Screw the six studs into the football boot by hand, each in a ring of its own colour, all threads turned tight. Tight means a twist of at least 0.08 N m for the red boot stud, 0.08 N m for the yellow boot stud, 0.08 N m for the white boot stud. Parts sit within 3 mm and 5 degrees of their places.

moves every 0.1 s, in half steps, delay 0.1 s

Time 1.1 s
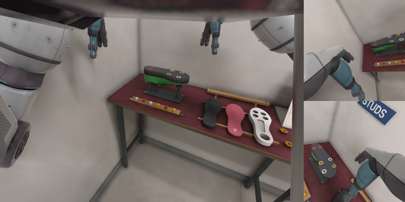C534 R567539427499600500496500600119t521486652i530630654m506630655e646543338 L451536389500600499504499400119t521513652i530370654m506370654e409570307

hold
B499498504
B498494515
B496488531
B494482546
B492477559
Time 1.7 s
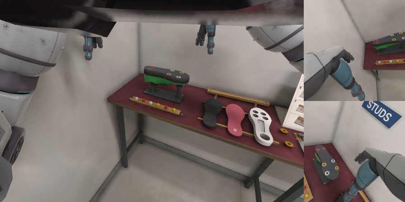C534 R560540429499600500490500600119t521486652i530630654m506630655e645543342 L446537384500600499510499400119t521513652i530370654m506370654e409570302

B491473568
B490471574
B490470576
B490471575
B491473569
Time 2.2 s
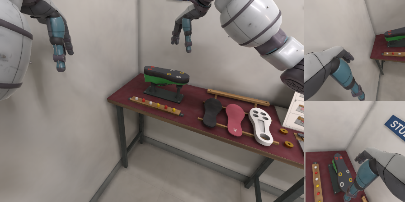C534 R531539428499600500466500594119t521486652i530630654m506630655e635543366 L432536357501600500534499406119t521513652i530370654m506370654e416570269

B492477561
B494481549
B495486535
B497492519
hold
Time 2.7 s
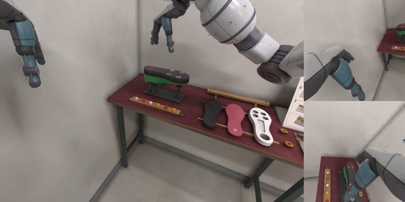C534 R511539424499600500449500586119t521486652i530630654m506630655e623543383 L426536336501600500551499414119t521513652i530370654m506370654e428570245

hold
hold
hold
hold
hold
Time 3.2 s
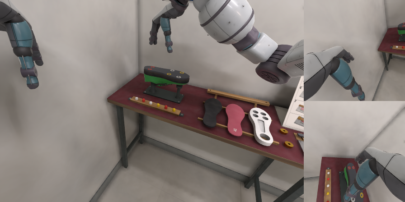C534 R510539424499600500449500586119t521486652i530630654m506630655e623543384 L426536336501600499551499414119t521513652i530370654m506370654e429570243

Rm500499500
Ri497500500m500482500
Ri494500500m500450485
Ri493500499m502433457
Ri495500499m503447443
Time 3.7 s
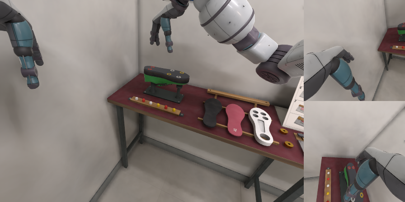C534 R511539424499600500449500586104t521486652i526629653m505593647e623543384 L426536336501600499551499414119t521513652i530370654m506370654e429570243

Rm503475456
hold
Rm500499493
Rm500500498
hold
hold
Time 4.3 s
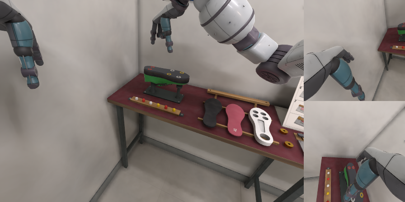C534 R511539424499600500449500586085t521486652i522629653m509554593e623543384 L426536336501600499551499414119t521513652i530370654m506370654e429570243

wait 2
R500504497500502500500
R499512492498508499500e503496503
R499526483497514497500e507492504
R499536476497522497500e509488505
R503548469497530497500e512486505
R508556465497534497500e515484507
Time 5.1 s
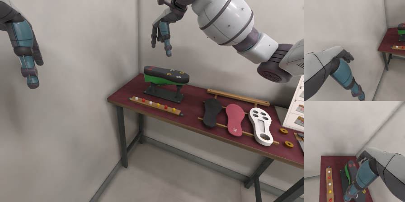C534 R510544421500600498457502590085t521486652i522629653m509554593e624542384 L426536336500600499551499414119t521513652i530370654m506370654e429570243

R513558466500536497500e516484506
R517558467501536498500e513484506
R519550471504534501500e513482506
R518544476504528501500e512486505
R515532482503522500500e507490504
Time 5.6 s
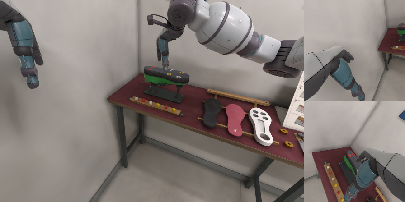C534 R514558413500600498487502599085t521486652i522629653m509554593e628538385 L426536336501600499551499414119t521513652i530370654m506370654e429570244

R511518491503514500500e503492503
hold
hold
hold
hold
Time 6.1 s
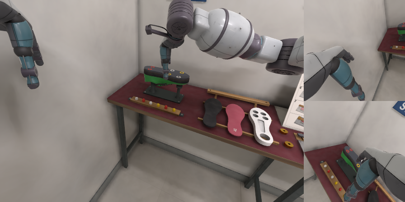C534 R516563410500600501498499600085t521486652i522629653m509554593e629537386 L426536336501600499551499414119t521513652i530370654m506370654e429570244

hold
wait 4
R496496492t500502501i499490502
R493492486497500500500t500506501i499487502
R491490482t500509501i500486501
R491494482t500511501i500488500
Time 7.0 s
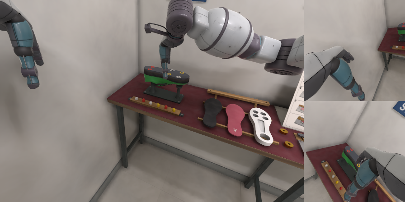C534 R515562409500600499498501600077t522489652i521618654m509554593e628537386 L426536336500600499551499414119t521513652i530370654m506370654e429570244

R493514486t500511501i500489500
R496536492i500490497
R498550496t500504498i501490491
R500550497t500506499i502490486
R500552500t500509499i503491484e513512488
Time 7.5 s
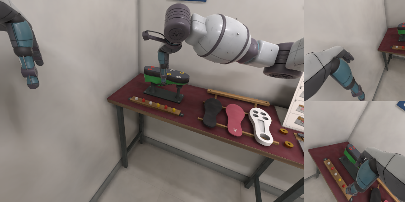C534 R514569406500600499498501600053t522503653i522599648m509554593e627540385 L426536336501600499551499414119t521513652i530370654m506370654e429570243

R503554505t500509499i502491490e515510489
R505556510t500510492i501491495e516510487
R505558510t502511484i501490499
R505554510t502511482i501495500
R505556507t501510488i500496500
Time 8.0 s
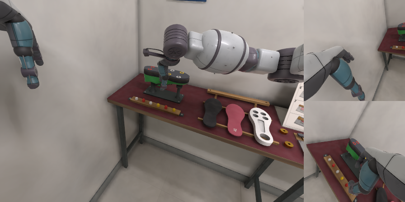C534 R515583408500600499498501600029t523520642i525584635m509554593e630544381 L426536336500600499551499414119t521513652i530370654m506370654e429570243

R504556508t500509495
R505556510t500509498
R505554507e509510489
R503552505e506508492
R502550504
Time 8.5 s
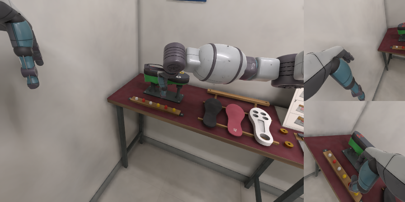C534 R516597409500600499498501600015t524533633i526582635m509554593e632547378 L426536336501600499551499414119t521513652i530370654m506370654e429570243

R502550504t500501500
R502542501
R500532500t500498500
R500528500t501500499i501497499m500500499
R500524500t501501500i500499500m499500500
